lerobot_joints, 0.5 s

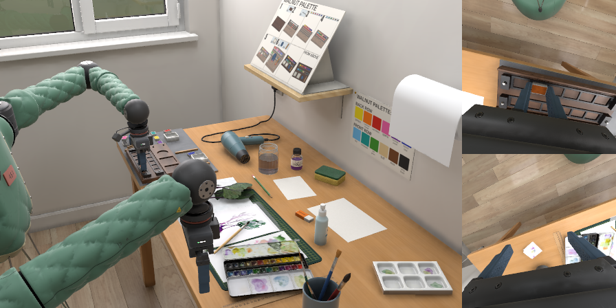R joints 98 85 -82 110 96 -105 25, 608 -608 190, 0 0 -100, 0 100 0, 110. L joints 93 60 -93 135 90 -88 84, 545 220 45, 0 0 -100, -15 99 0, 29. Torso joints 455. Base. Camera 483 -1450 857, 21 88 -43, 97 -24 -2
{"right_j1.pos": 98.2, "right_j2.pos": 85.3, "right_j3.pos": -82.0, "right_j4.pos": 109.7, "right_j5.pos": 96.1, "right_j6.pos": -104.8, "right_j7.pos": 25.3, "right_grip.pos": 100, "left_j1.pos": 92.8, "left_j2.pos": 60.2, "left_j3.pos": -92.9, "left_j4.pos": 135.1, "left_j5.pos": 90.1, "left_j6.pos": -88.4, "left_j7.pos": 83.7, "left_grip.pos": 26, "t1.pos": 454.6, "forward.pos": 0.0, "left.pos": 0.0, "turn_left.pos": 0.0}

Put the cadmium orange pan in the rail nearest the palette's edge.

{"right_j1.pos": 98.2, "right_j2.pos": 85.2, "right_j3.pos": -82.0, "right_j4.pos": 109.7, "right_j5.pos": 96.1, "right_j6.pos": -104.8, "right_j7.pos": 25.3, "right_grip.pos": 100, "left_j1.pos": 92.6, "left_j2.pos": 60.3, "left_j3.pos": -93.0, "left_j4.pos": 135.1, "left_j5.pos": 89.9, "left_j6.pos": -88.3, "left_j7.pos": 83.4, "left_grip.pos": 40, "t1.pos": 454.5, "forward.pos": 0.0, "left.pos": 0.0, "turn_left.pos": 0.0}
